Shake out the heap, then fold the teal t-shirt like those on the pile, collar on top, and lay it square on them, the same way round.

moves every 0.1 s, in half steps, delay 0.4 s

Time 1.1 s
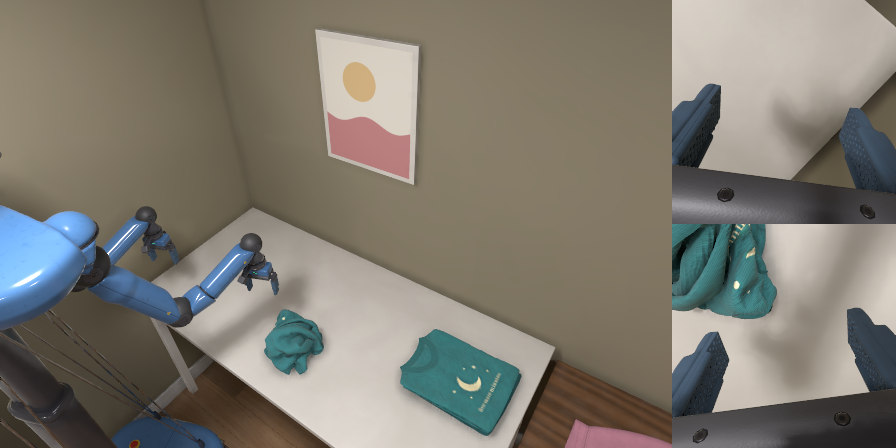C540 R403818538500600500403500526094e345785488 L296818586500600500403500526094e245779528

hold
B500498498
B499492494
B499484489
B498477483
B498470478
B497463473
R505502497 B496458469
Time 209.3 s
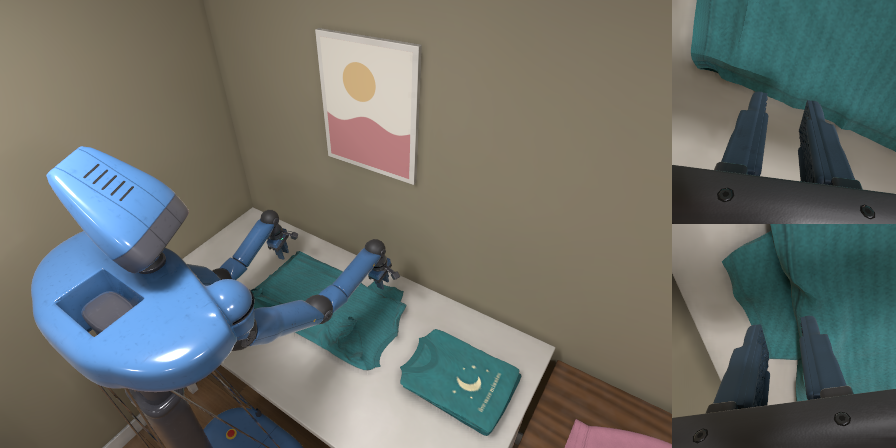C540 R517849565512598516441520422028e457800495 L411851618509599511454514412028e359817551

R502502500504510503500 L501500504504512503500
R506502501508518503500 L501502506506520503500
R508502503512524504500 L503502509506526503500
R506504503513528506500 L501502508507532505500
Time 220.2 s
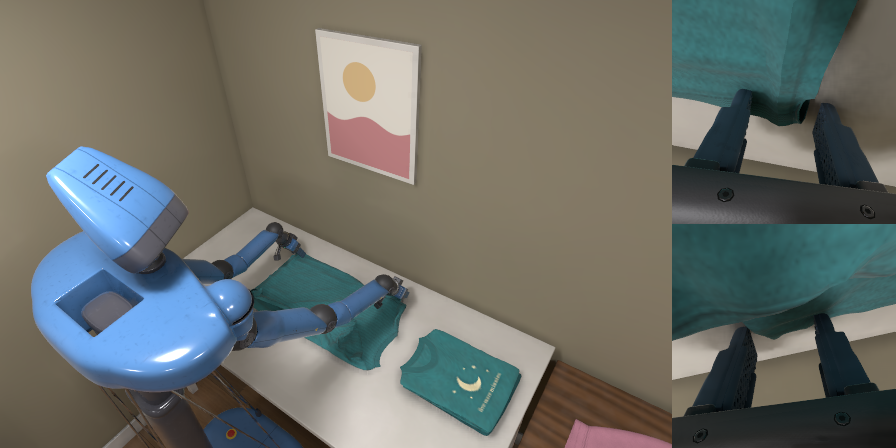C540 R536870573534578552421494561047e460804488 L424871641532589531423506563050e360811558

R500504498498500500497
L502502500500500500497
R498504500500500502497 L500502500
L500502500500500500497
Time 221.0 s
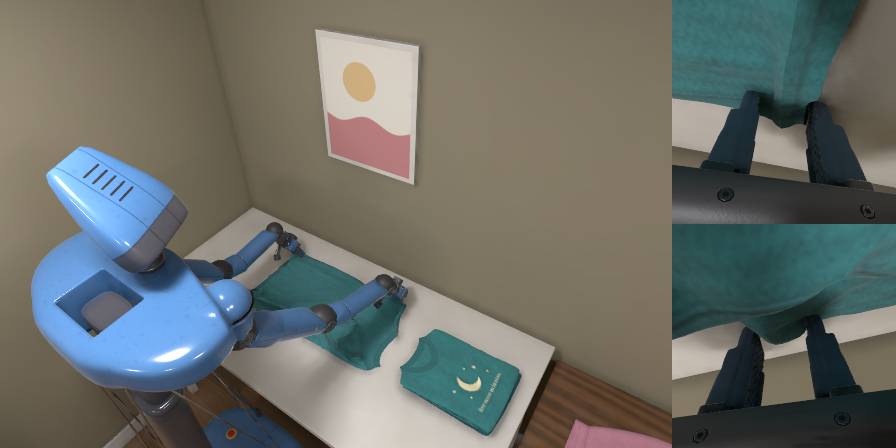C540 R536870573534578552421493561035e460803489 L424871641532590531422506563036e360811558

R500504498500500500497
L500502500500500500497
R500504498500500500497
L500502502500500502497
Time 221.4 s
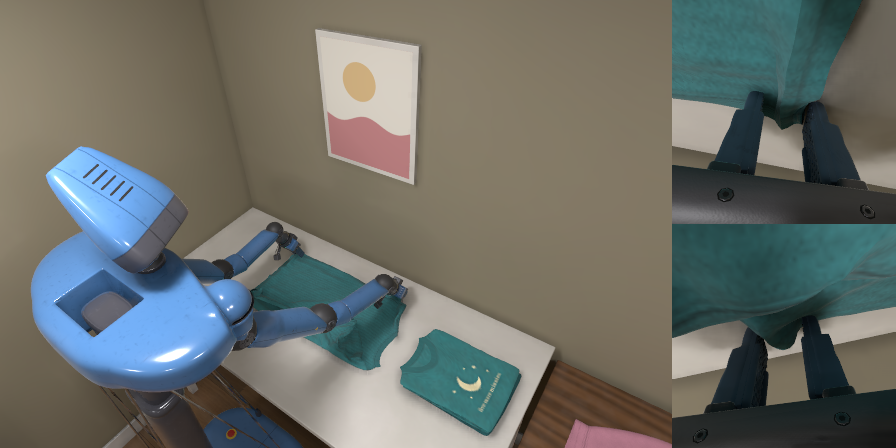C540 R536870573534578552421494561030e460803489 L424871641532590530422506563031e360811558

R498504500498500500497
L500502500500500500497
R500504498498500500497
L500502502500500500497
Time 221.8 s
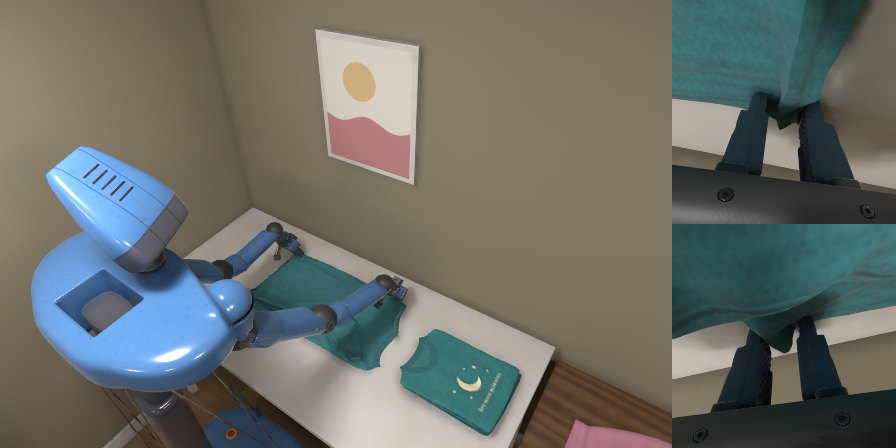C540 R536870573534578552421494561024e460803488 L424871641532590530422506563025e360811558

R500504498500500502497
L500502502502500500497
R500504500498500500497
L500502500500500502497
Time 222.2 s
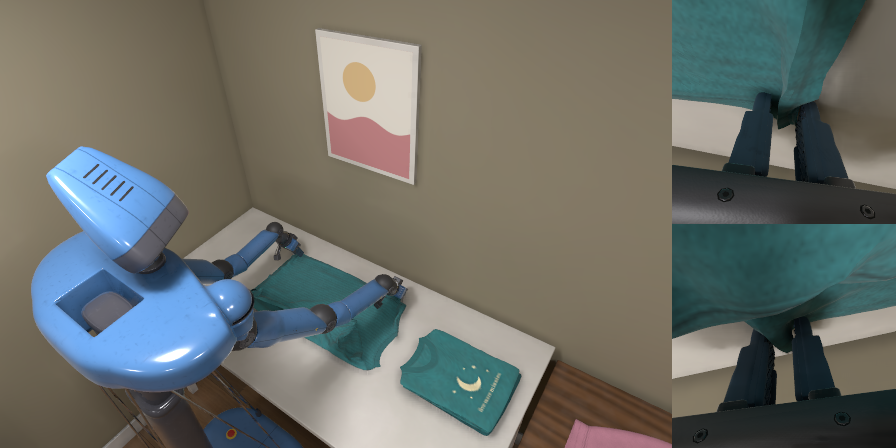C540 R536870573535578552421494561018e460804489 L424871641532590530422506563022e360811558

R498504498498500500497
L500504502500500500497
R500504498500500500497
L498502500500500500497
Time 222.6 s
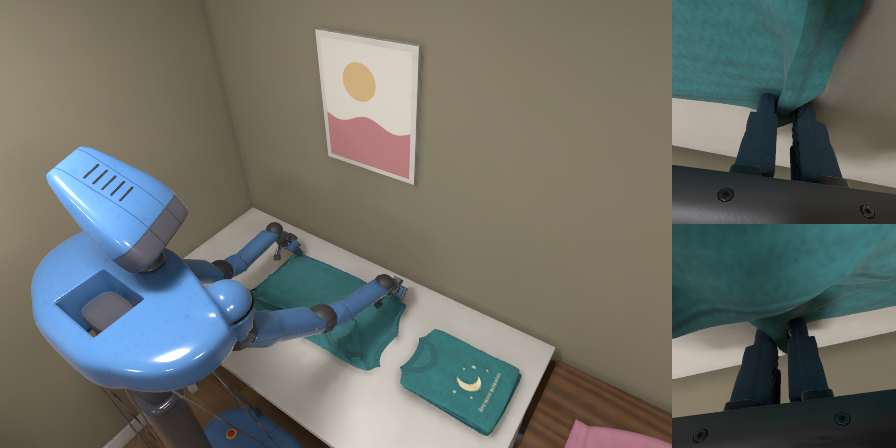C540 R536870573534578552421494561013e460803489 L424871641532589531423506563017e360811558

hold
L500504502500500502497
hold
R500506500
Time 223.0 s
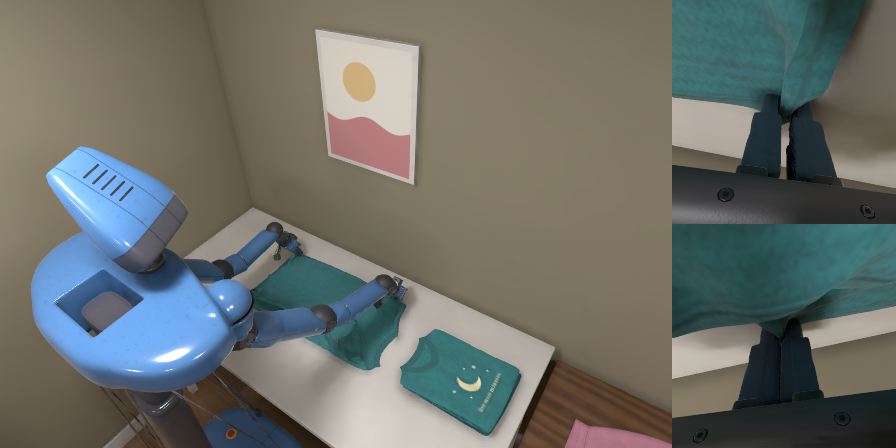C540 R536870573535578552421494561005e460804488 L424871641532590531423506563009e360811558

hold
hold
L502504500500500500508
hold
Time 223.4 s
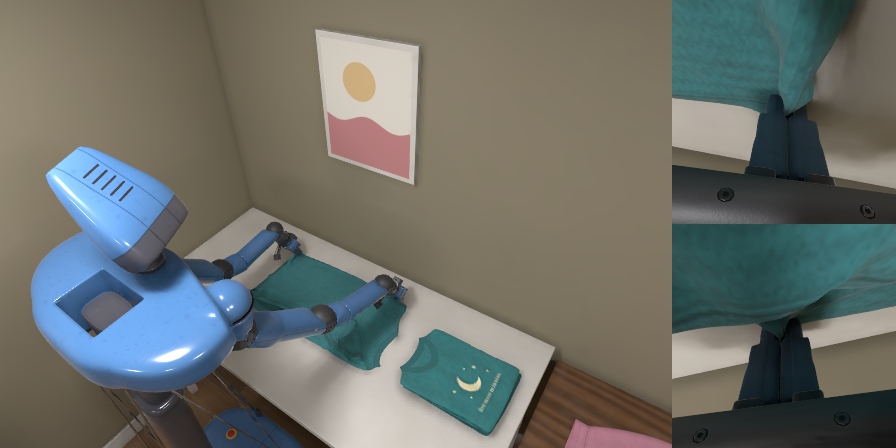C540 R536870573535578552421494561005e460804488 L424871641532590530423506563005e360811558

hold
hold
hold
L500504500500500500490
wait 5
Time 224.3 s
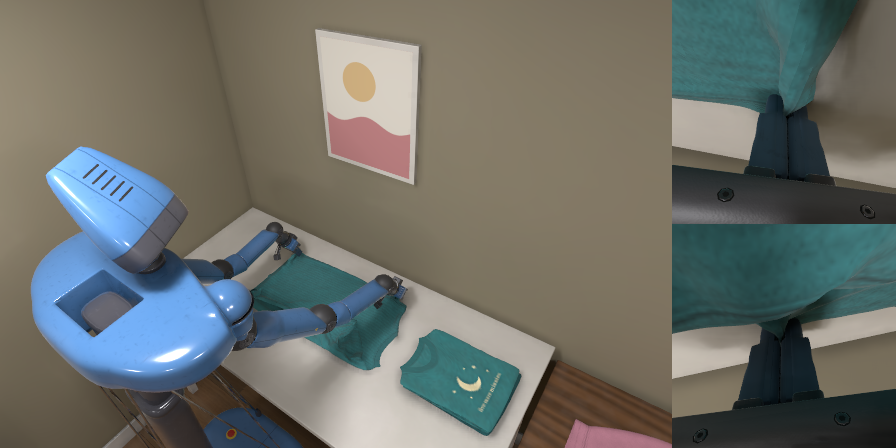C540 R536870573535578552421494561005e460804489 L424871641532590531423506563006e360811558

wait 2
R500498500498498500500 L502502500502500502500
R498492502496496497500 L502498498503504505500
R497480508495496493500 L500494498503506507500
R496470513493494491500 L500490498505508509500
R495466517491492490500 L500486498508510511500
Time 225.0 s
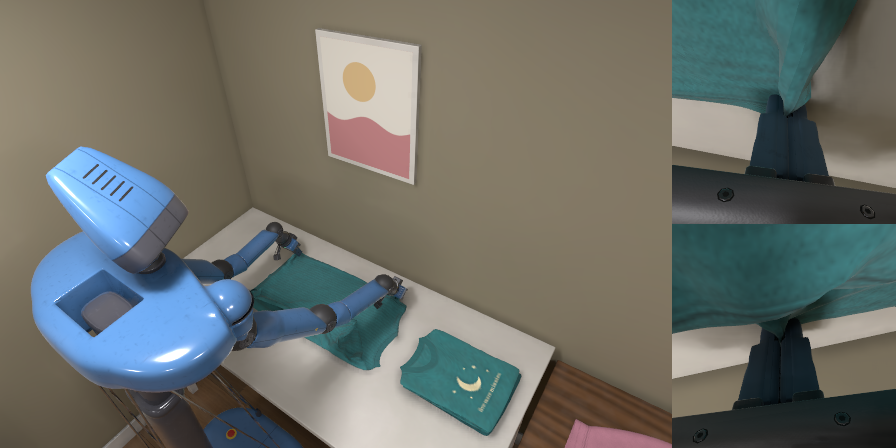C540 R536870573535578552421494561005e460804489 L424871641532590531423506563005e360811558

R495466519492490489500 L501486496508512513500
R494468523492484487500 L501488494506520513500
R494470525490478484500 L501488496506528513500
R493472527490478484500 L501490496506530513500
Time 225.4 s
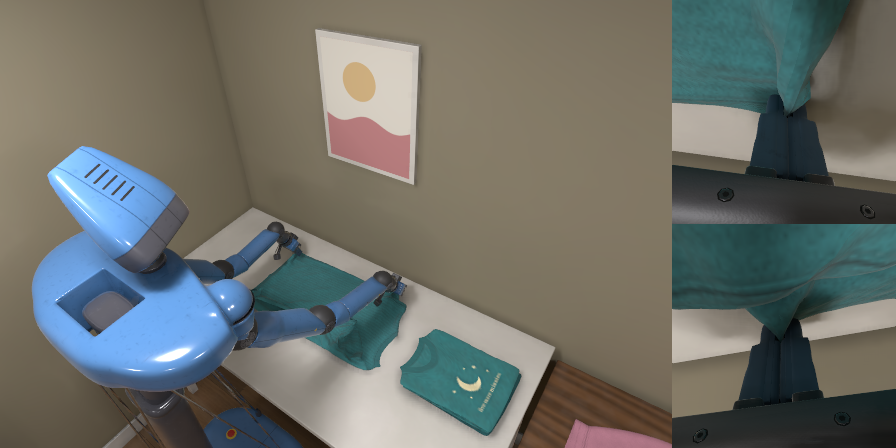C540 R535866574536578551419499559005e459805489 L424870641529590532425501566005e361811557

R493478527492480487500 L501490496506528513500
R496484524494484489500 L499492494503522509500
R497490516495490493500 L501496496501514506500
R499496508499496496500 L500498498
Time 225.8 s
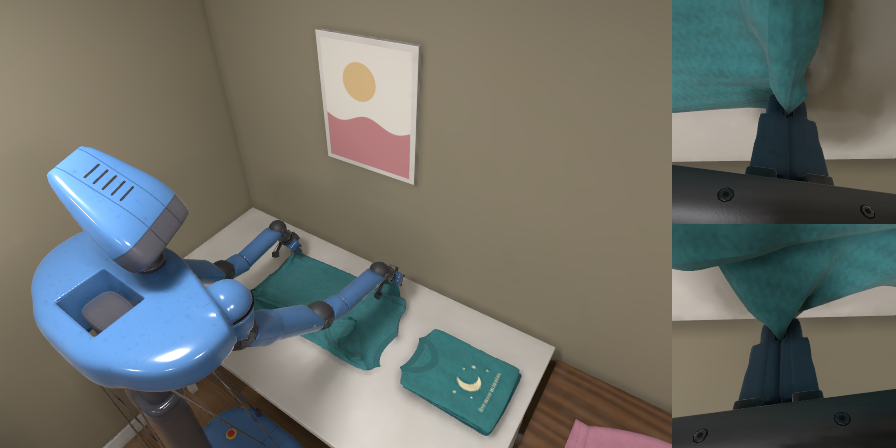C540 R534859579538578550413512548005e458802492 L424867640525591533436490576005e362811557

R500498502500498498500 L500498500502502500500
hold
hold
hold
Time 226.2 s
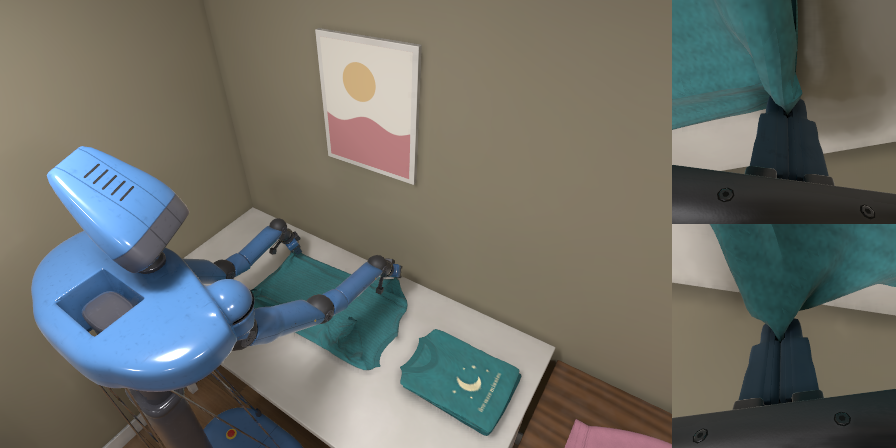C540 R533856584538578550409521537005e458799495 L424866639523592531450484585005e362810557

hold
hold
R498494498498496500500 L498498498500506502500
R495486495494492497500 L499494496501510504500
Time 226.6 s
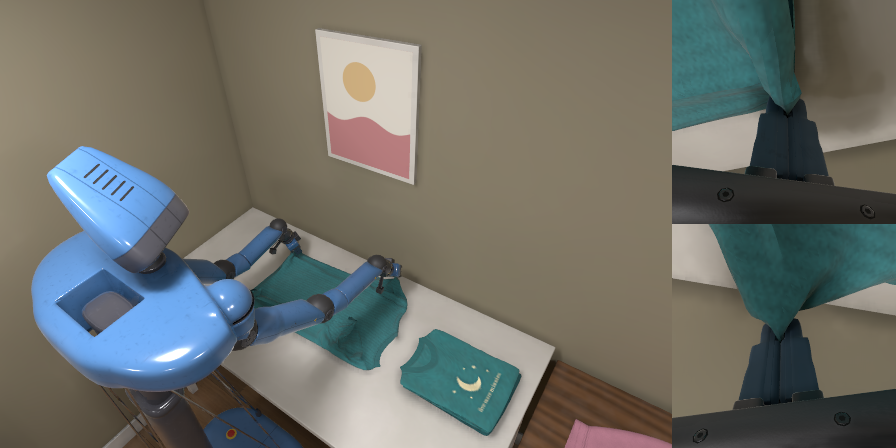C540 R533856585539577551409522536005e458799495 L424866639523592532451483586005e362811557

R487478490489486494500 L497488493501516506500
R482474485485480493500 L495486491503522509500
R479474480483476491500 L492486489502528511500
R478474476481474491500 L492488487502530512500
R474478473481474491500 L492488487502530512500
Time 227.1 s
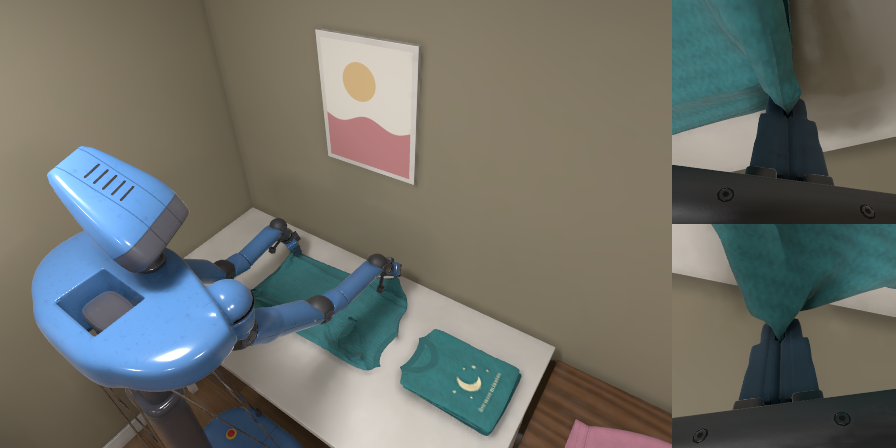C540 R532854584538578550408524531005e458799495 L424865639523592531456482588005e362811557

R474482471481474493500 L490490484502530512500
R469488467479472494500 L489492482502532512500
R466488462478472496500 L489492482500532512500
R462492457478470496500 L487492480500534512500
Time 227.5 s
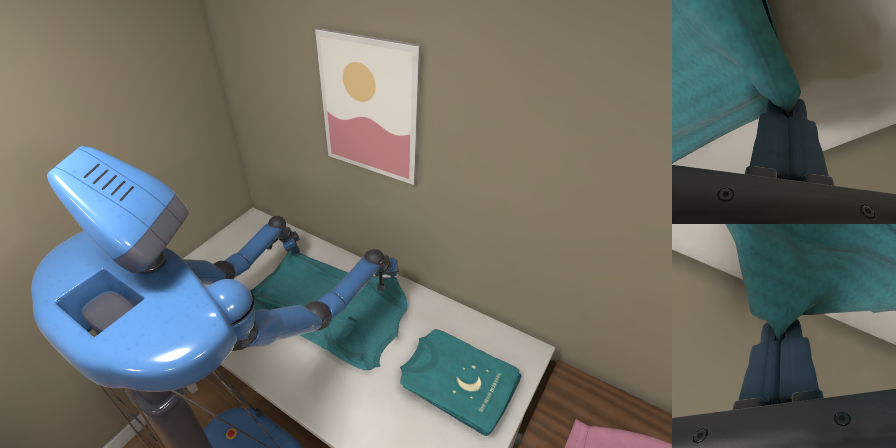C540 R528848579534582546406533510005e455804492 L422862636521594527477478595004e362811556

R461494453478470498495 L485494479500534514500
R459498451476470498500 L483496479500534514500
R461498451478470498500 L485496479498534514500
R461504453480470501500 L485500479498532512500
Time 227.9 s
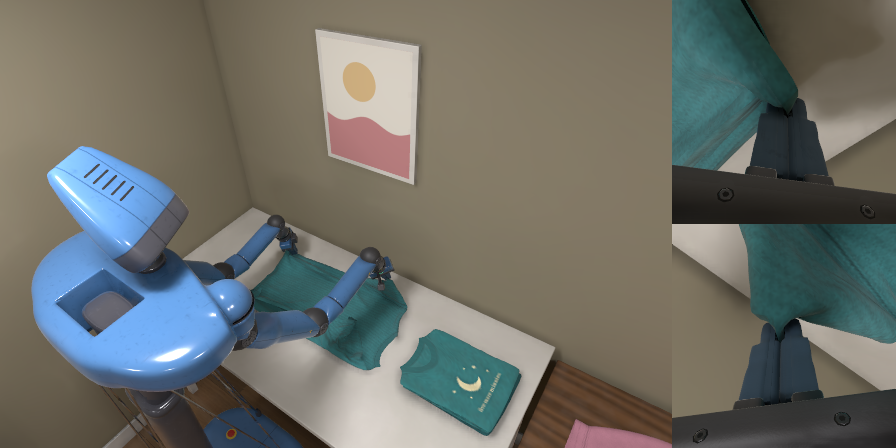C540 R521845572529587539408537485005e453809490 L420861632519595523502476597004e361813555

R463510453479472503500 L487502482498532510500
R463518455479472505500 L487506480496532510500
R463524455481472505500 L487506482496532512500
R466526458481472505500 L487508482496532512500
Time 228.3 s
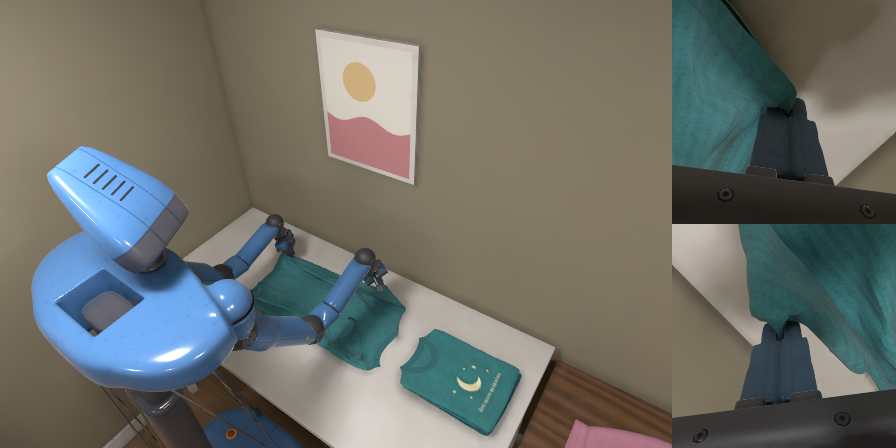C540 R512845561522593530416534458004e449814486 L417860628515597518529478593004e361814554

R468526458481472505500 L487508482496532510500
R470528463485474506500 L486510484497530508500
R473528467487476504500 L486510486497530508500
R475530469489478504500 L488512486497530508500
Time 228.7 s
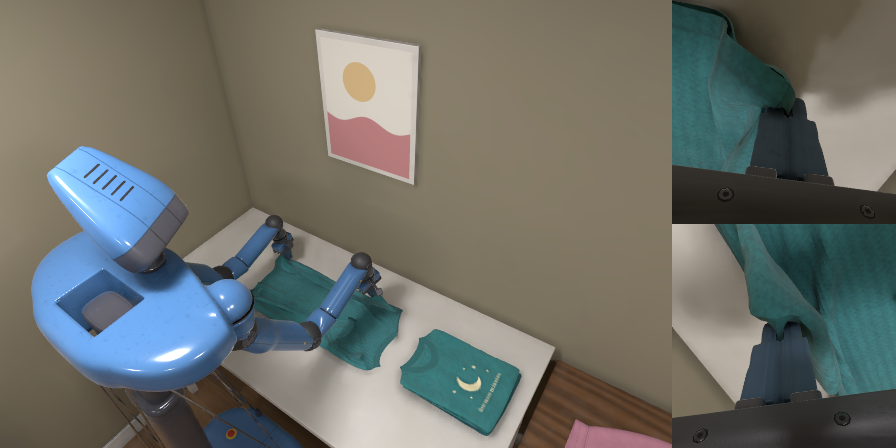C540 R504849551514597520426524437004e446818482 L414861624511599513553483583004e360815553

R476534472489478504500 L490514486495528507500
R480532474491480505500 L490514488495526507500
R481530479491482505500 L491512490497526506500
R488524484493486503500 L493512493497520504500
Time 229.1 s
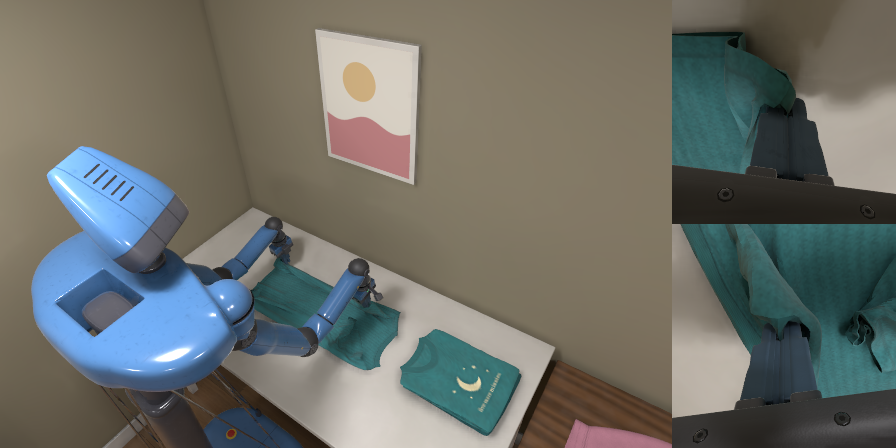C540 R498856543508599511440514422004e444821479 L411863620507599508571489569004e359816552

R491516490496490501500 L497508495499512504500
R497508495 L498502498500506502500
hold
L498500500
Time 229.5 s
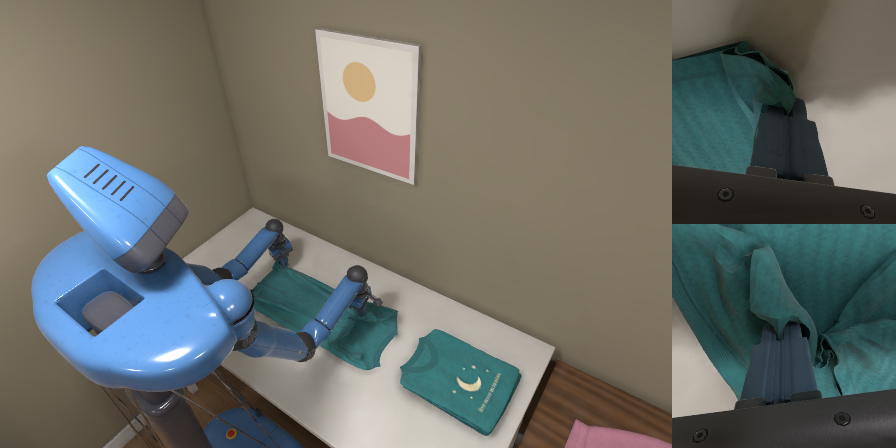C540 R493863538504600505451507413004e441824476 L409867618504600504584495554004e359816552

hold
hold
hold
hold
R503496505500502500500 L502498502502496498500
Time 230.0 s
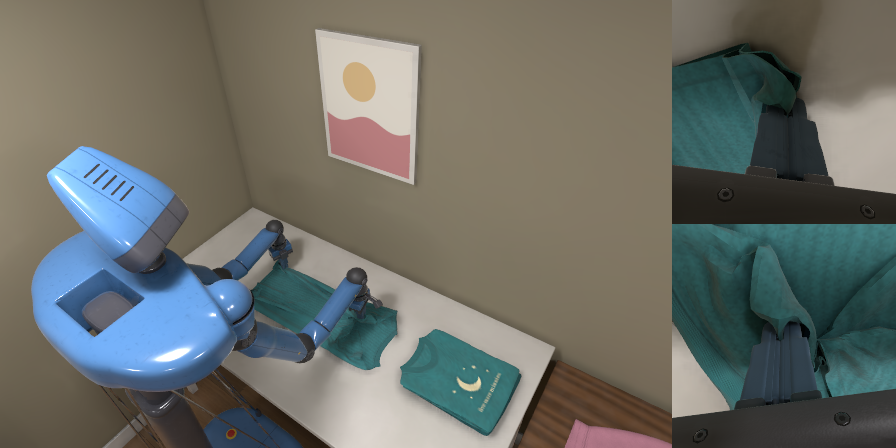C540 R493864537503600504454505412004e440824476 L409867617503600503586496551004e359816552

R506490511502508498500 L503496505502490498500
R513484518507514497500 L507494509503482496500
R520480526511520496500 L510494512503474494500
R525476531511524496500 L510492514503470492500
R527476533511526496500 L510492516503468492500
R527478533513528496500 L511492518505468493500
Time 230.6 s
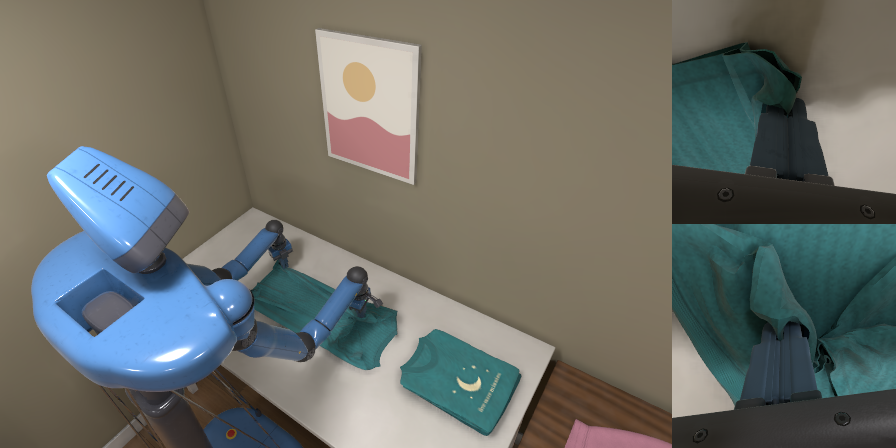C540 R493863539504600505451506413004e441824477 L409867618504600504584495554004e359816552

R527480533513528496500 L512494516505468493500
R529486533513526496500 L512496516506466491500
R529490535513526496500 L512498516504466490500
R529492535515530496500 L513498518504466490500
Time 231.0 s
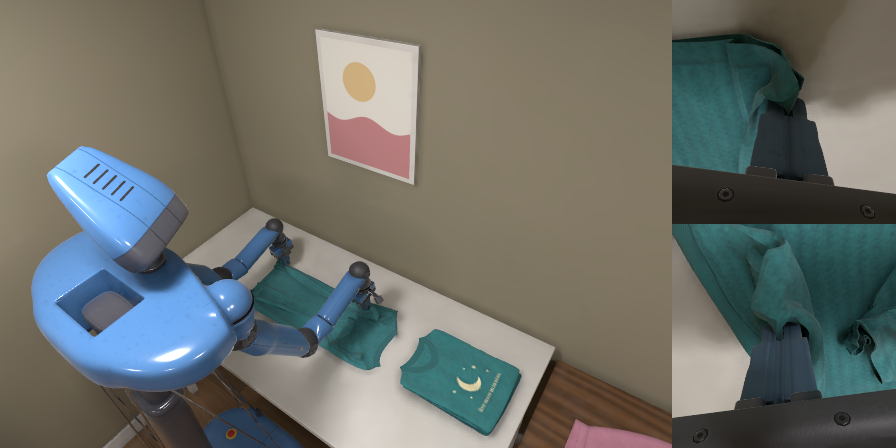C540 R499859545508599512437514424004e443821479 L412866621507599508570489571004e359816552

R530492537518532499500 L513498520502466488500
R531494535520530499500 L515498521502466486500
R531494535520530499500 L515498521504466487500
R531494535520532499500 L513498520504466487500
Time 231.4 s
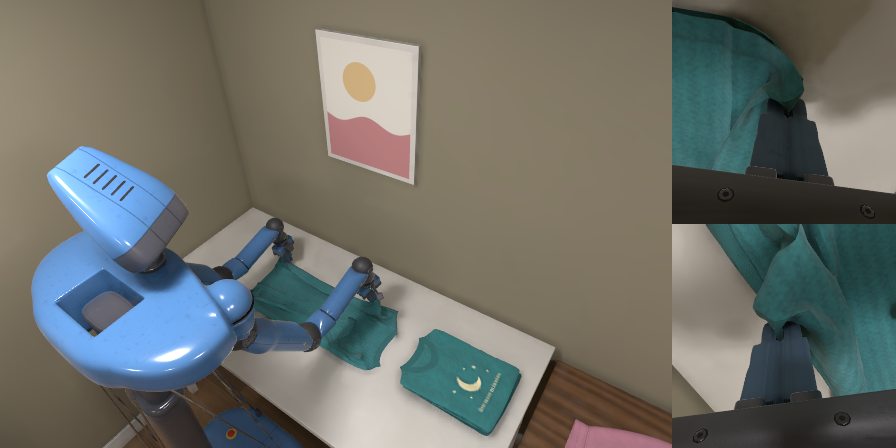C540 R504856552513597518425522437004e446818482 L414865624510599513552483584004e360815553

R533494536518532499500 L513498520502466486500
R533496536518530499500 L513498520502466486500
R531496535520530501500 L513498520502466488500
R529498531520528503500 L511500518500468486500
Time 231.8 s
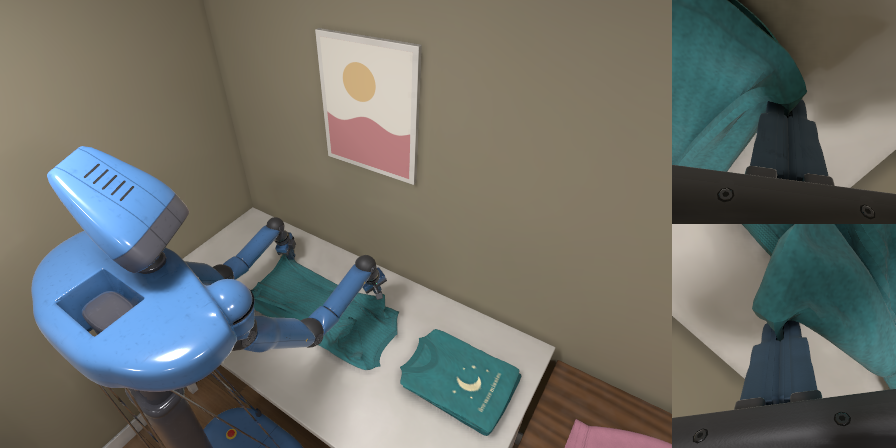C540 R512854561520594529412530463004e449815485 L417865629516597519523477595004e360814554

R527498531520526503500 L511500518500468486500
R527504531519526505500 L510502516498468486500
R527506531519526505500 L510502516498470486500
R528508529519524505500 L509504518498470486500
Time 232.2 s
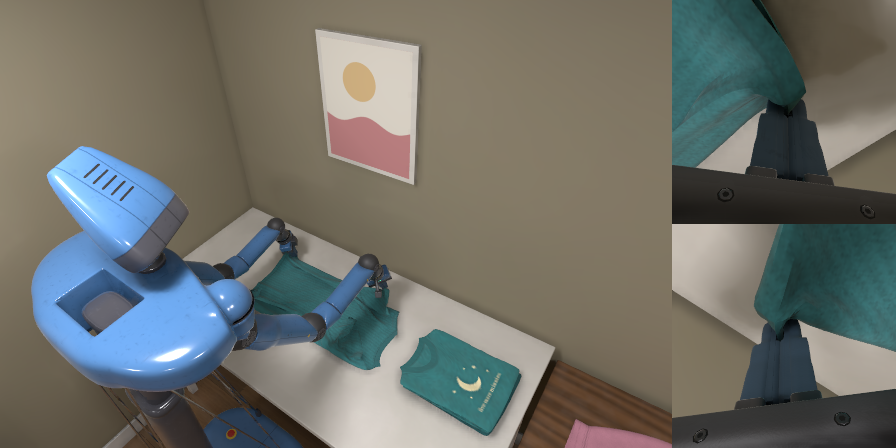C540 R519854569527589536406533489004e451812487 L420865634519595525496475597004e361813555

R526508529519524505500 L509506518498470486500
R524510526519524505500 L508506515498472486500
R520510524518522503500 L506506511500474488500
R515508519514516502500 L505504509500480490500
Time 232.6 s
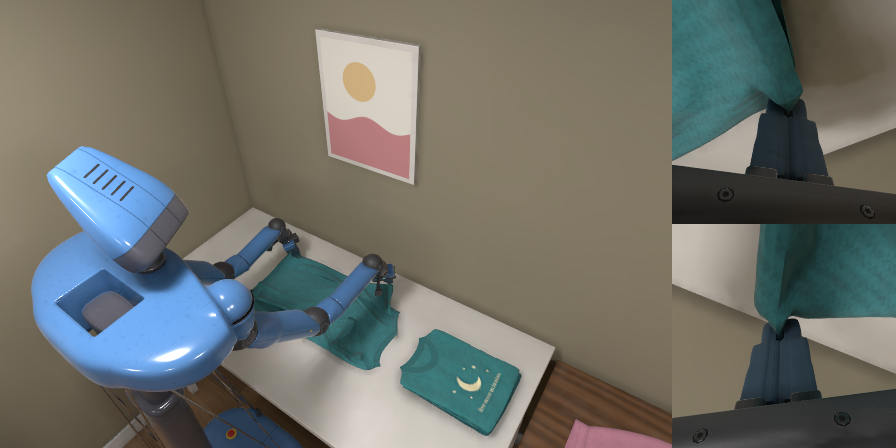C540 R525854576532585543405529513004e454807490 L423865637523593530471478593004e361812556

R510504512508510501500 L503504505499488494500
R505502505504504501500 L502500502501494496500
hold
L500500500
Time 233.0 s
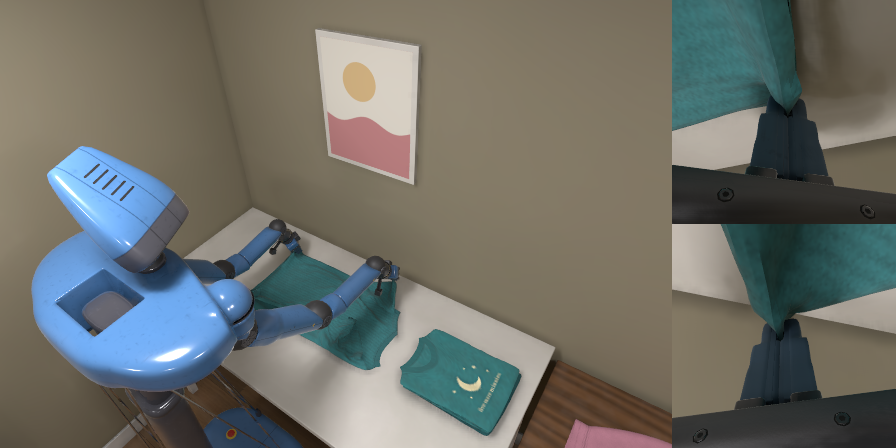C540 R531857582537579549408522533004e456803493 L425867641526590534449483584004e362811557

hold
hold
hold
hold
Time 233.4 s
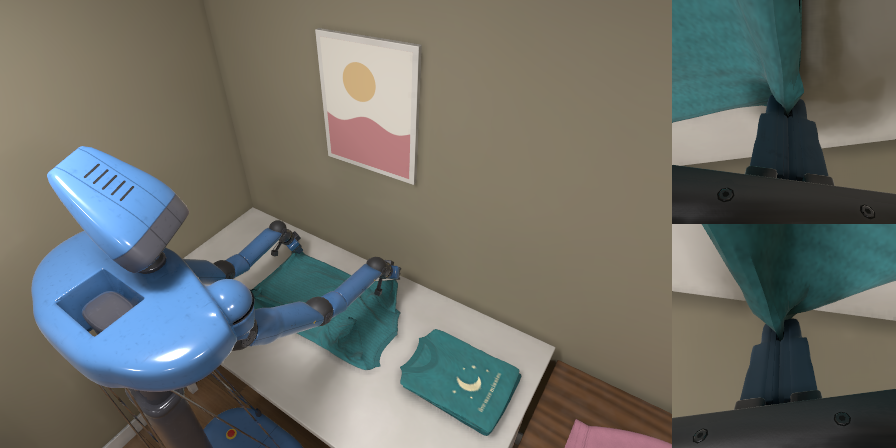C540 R532858583538578550410520538004e457801494 L425867642527590536444485581004e362811556

R500500500500502500500
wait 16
R503498505502500500500
R508498511504500499500
R515496519505500497500 L502500502498500502500
R516496523507502495500
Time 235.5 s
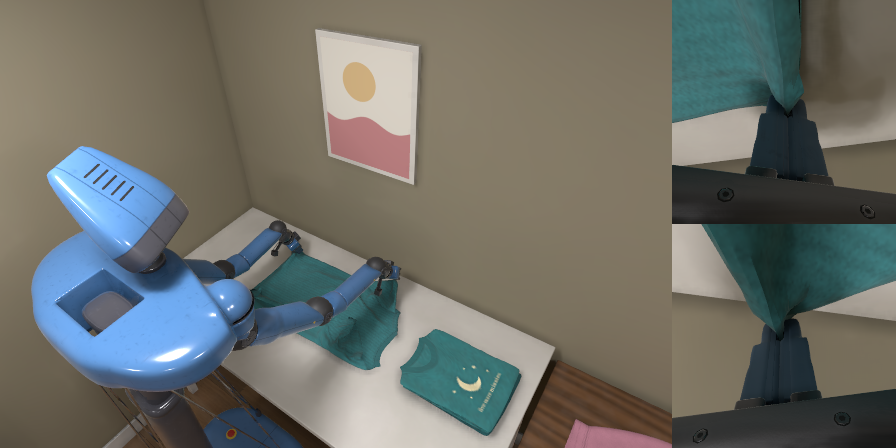C540 R532858583539578550410520538004e457801494 L425867642527590536444485581004e362811557

R513498522509502493500 L502498502
R508496515509500493500
R499486504503498496500 L498494498500504502500
R493476495494494499500 L497490495499510506500
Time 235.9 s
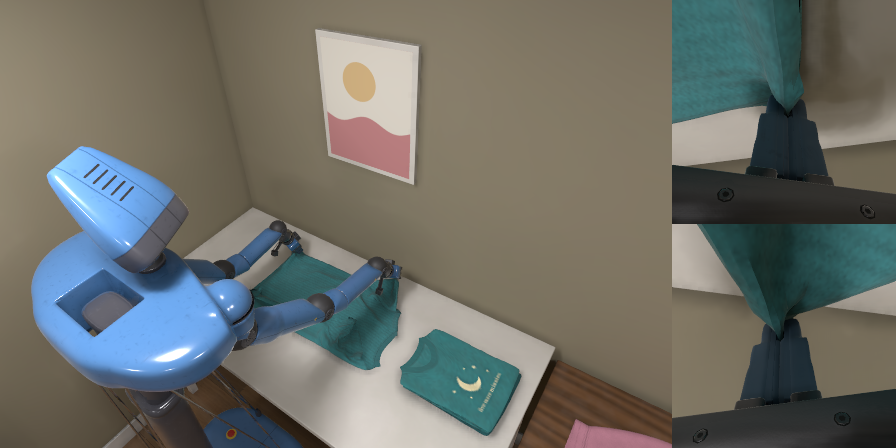C540 R534858586539576552410520539004e459797496 L425867642527590535444485582004e362810557

R484462487490492498500 L495484493501512506500
R478452484488492500500 L495482491501512506500
R475454480488494500500 L494484489501512506500
R475456478488492500500 L492482489501512506500
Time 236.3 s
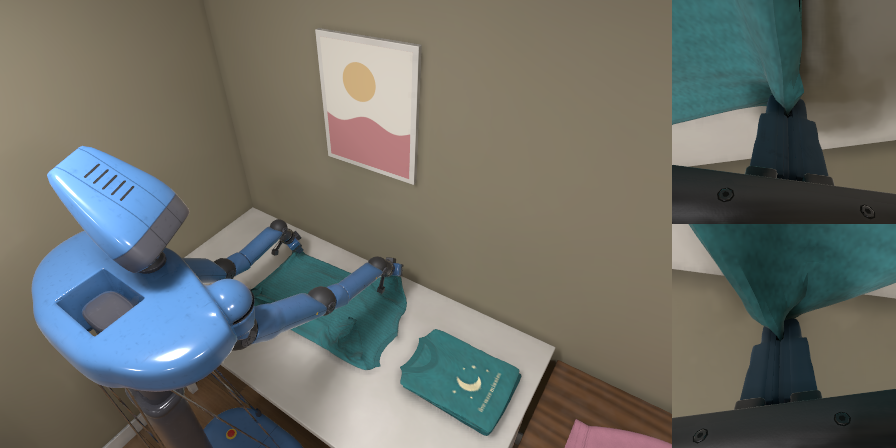C540 R536857589542572555411522540004e460794498 L426867642526590534445485582004e363810558

R468464470486490502500 L490484486499514508500
R463468464485490504500 L490486484498514510500
R458474459483490503500 L489488482498514510500
R457480456483490503500 L489490480499516508500
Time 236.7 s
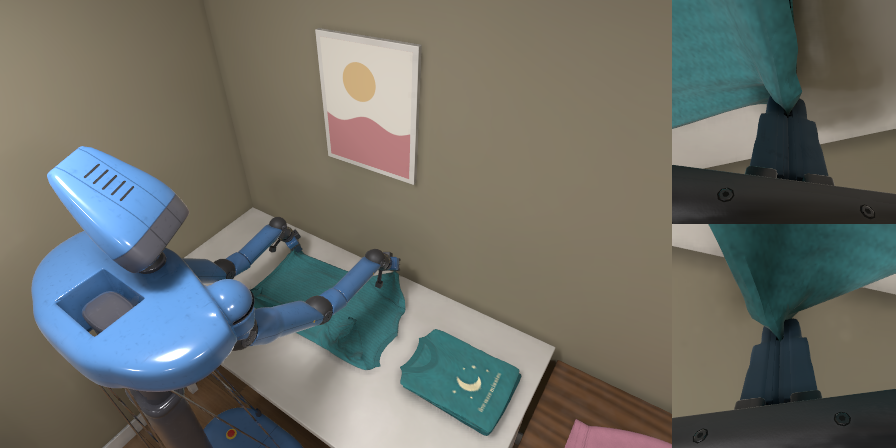C540 R531847586539576551409525532004e456801495 L424863640525591532454482587004e362810557

R457486456483488503500 L487492482499516508500
R459492457483488503500 L487494482496516510500
R462496459485488504500 L487496482496516510500
R464498462485488504500 L487496480499516508500
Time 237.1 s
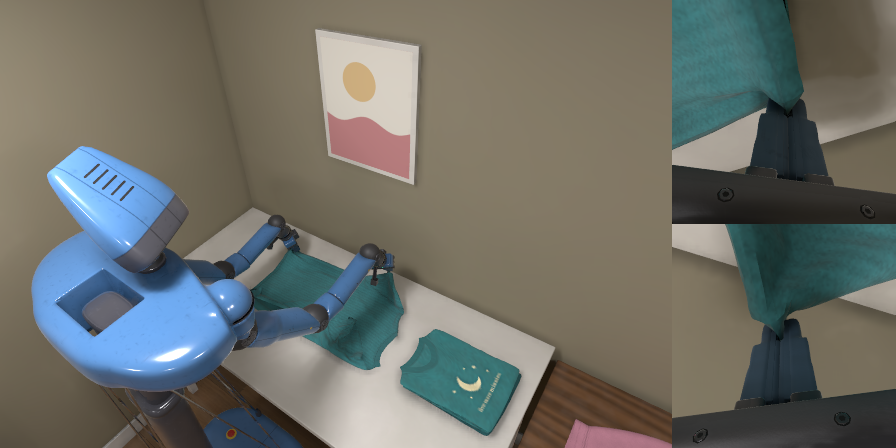C540 R523840578534582545406527523004e453807491 L422860637522593529465480591004e362812556

R467498464488488502500 L487498480499516508500
R469500467489490502500 L488498484497514508500
R478500476491492503500 L490498488497510506500
R486500486494494501500 L493498491500506502500
